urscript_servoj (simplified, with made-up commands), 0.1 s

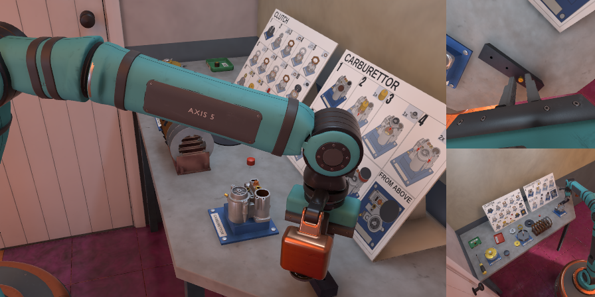R joints 23 21 82 0 76 103, 803 -317 45, 0 0 -100, 80 -59 0, 20. Camera 527 -830 581, 18 85 -50, 98 -21 0
servoj([0.4025, 0.3739, 1.4316, -0.0035, 1.3334, 1.8051])
rq_move(209)

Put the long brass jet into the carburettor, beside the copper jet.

servoj([0.4022, 0.3736, 1.4355, -0.0037, 1.3289, 1.8053])
